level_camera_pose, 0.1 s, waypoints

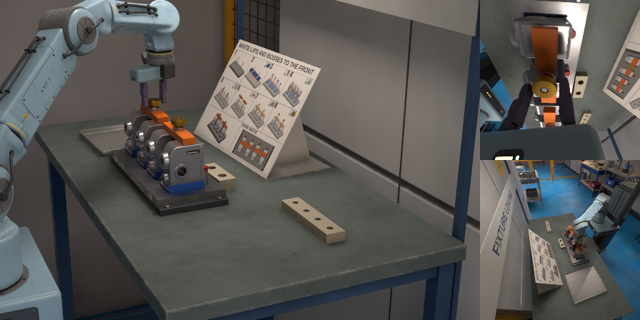R -195 522 1927, -1 100 1, 77 0 64, 42. Base. Camera 707, 0 33 94, 100 0 0
R451630732499600501577500564042 B500500500

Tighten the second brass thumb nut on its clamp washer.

R449630733500600501539499592042
